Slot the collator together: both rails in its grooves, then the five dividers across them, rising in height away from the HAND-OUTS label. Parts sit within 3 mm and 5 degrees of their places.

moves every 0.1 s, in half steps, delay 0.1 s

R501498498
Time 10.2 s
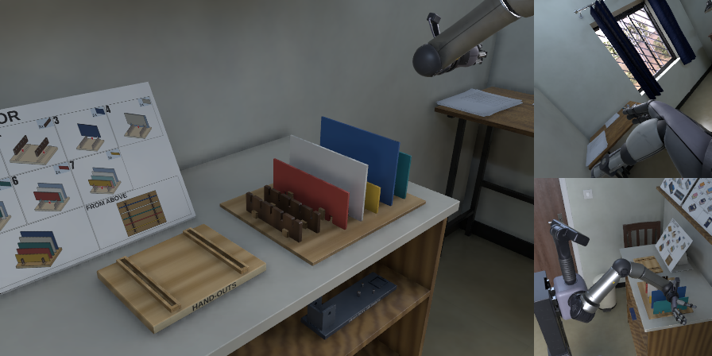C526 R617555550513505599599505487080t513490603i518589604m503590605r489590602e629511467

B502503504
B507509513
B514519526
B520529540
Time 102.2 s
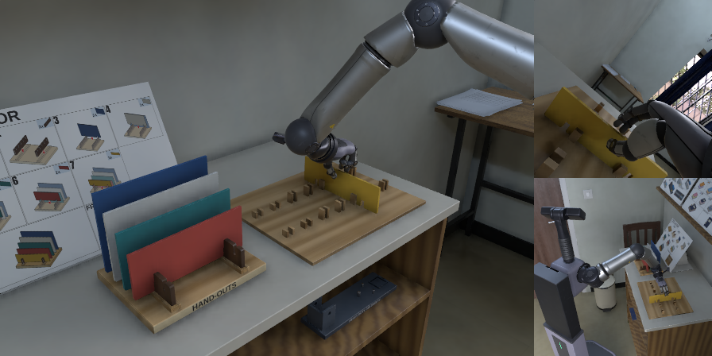C526 R540613492515593535575466557018t513524604i520554606m505555605r492534555e567527453

R491510489t500506499i499496499m500496499r500500499
Rt499499500i500501500m500500501r500500501
R497500495500500500500
hold
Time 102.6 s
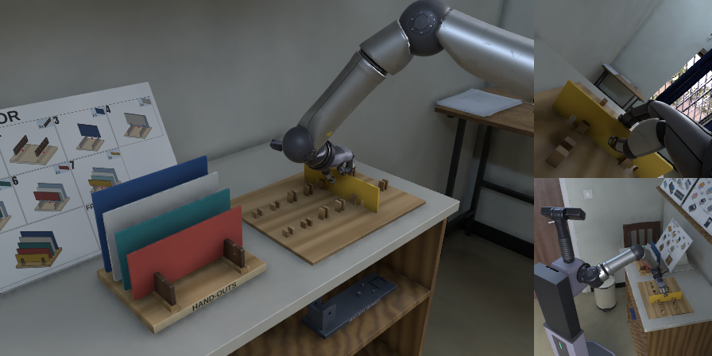C526 R539615491515592535575466557013t513528604i520553606m505554606r492534555e565529452

Rm500499499
hold
R501498498t502513498
Rt503519495
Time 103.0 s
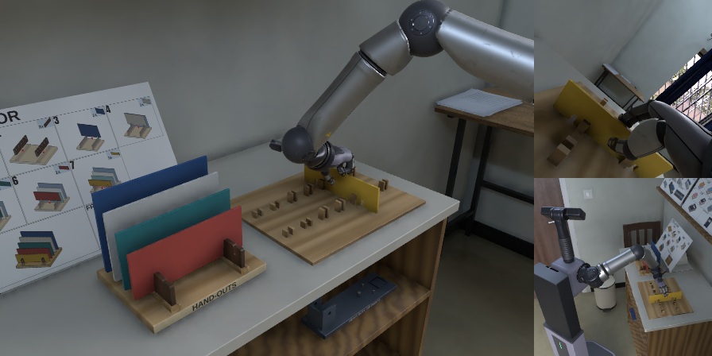C526 R538615491515592535575466557014t513528604i520555606m505555606r492534556e565529452

Rt503518495
hold
Rt501508497
Rt501511495
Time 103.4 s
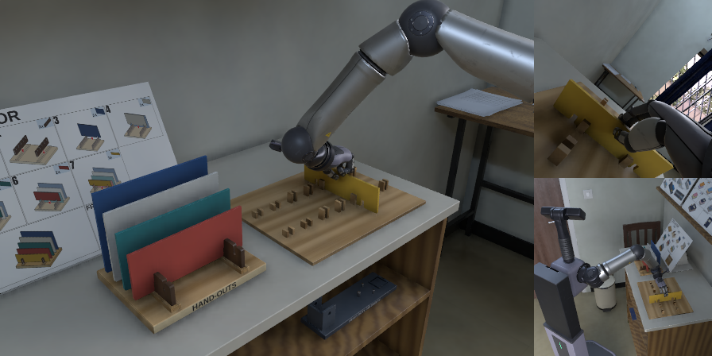C526 R538615490515593535575466557001t515541601i520555606m505555606r492534556e565529452

Rt502514494
Rt502516492
Rt502516491
Rt502515490
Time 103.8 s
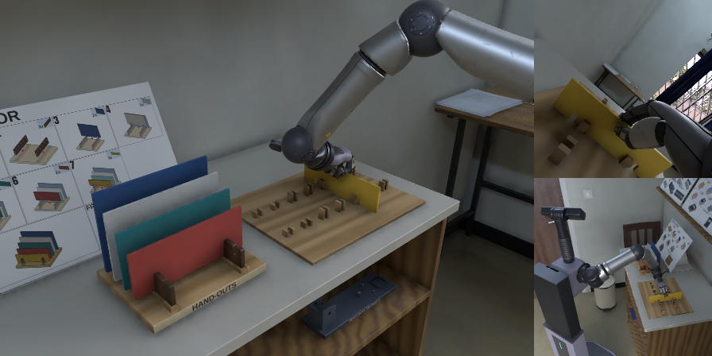C526 R538615490515592535575466557000t515547599i521558606m505558607r492534556e565529452

hold
hold
R501472498
R501446496
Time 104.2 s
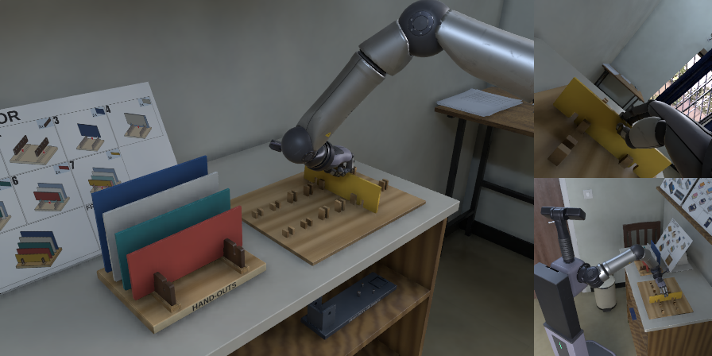C526 R538615491515592535575466557000t516549598i521560607m505559607r492534556e565529452

R496420486500492500500
R487410471500484500500
R473408449502472499500
R459412426502464499500e511432453
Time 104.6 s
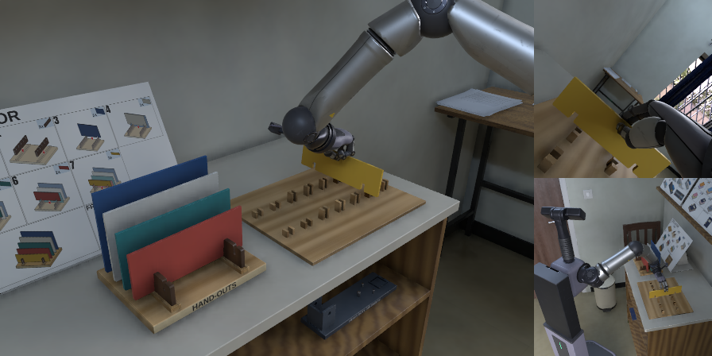C526 R537603488513593535572466561000t516550598i521560607m505559607r492534556e569522451

R451422407502458499500
R448432398502454499500
R448442396502452499500
R450448397502452499500
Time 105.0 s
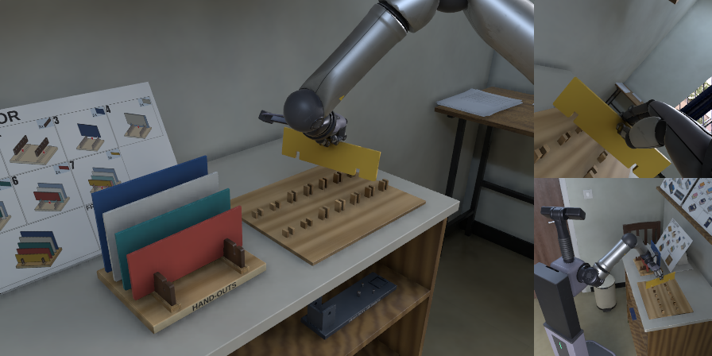C526 R527589471503592539552465578000t516550598i521560607m505559607r492534556e571509441

R452456397502452499500
R454460398502452501500
R457464396502452501500
R457468396502452501500
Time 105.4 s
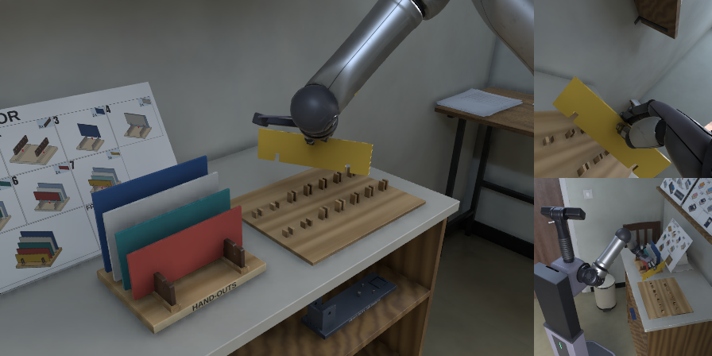C526 R519582454492591540528463589000t516550598i521560607m505559607r492534556e571504432

R456472398502452499500
R456476398502452499500
R454482400502450499500
R450488398502450501500
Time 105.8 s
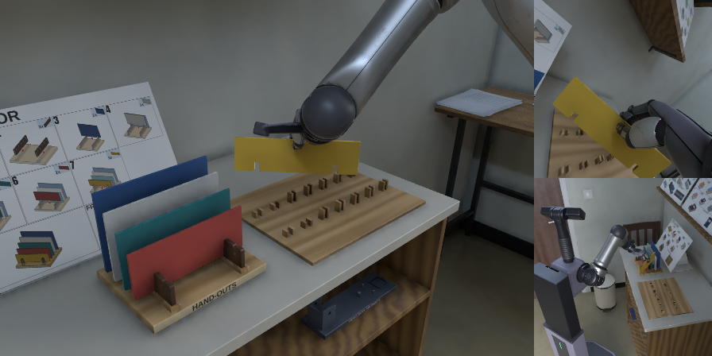C526 R511578437482591538502462592000t516550598i521560607m505559607r492534556e572501425

R443494401502450501500
R438502403502452501500
R428516409502452499500
R420528417502452499500
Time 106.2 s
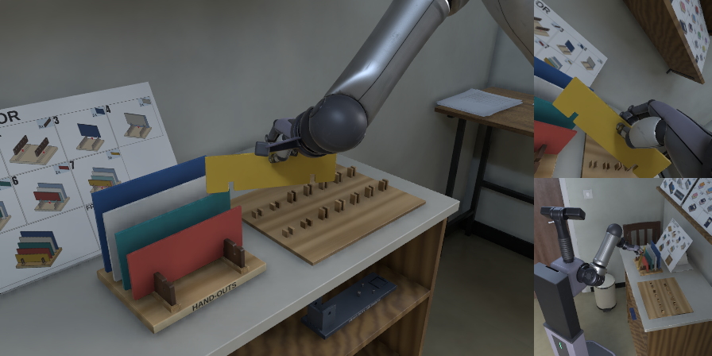C526 R501578421472590533476461589000t516550598i521560607m505559607r492534556e569503418

R412542427502452501500
R411550440500454500500
R417558456500460500500
R426558469500466500500
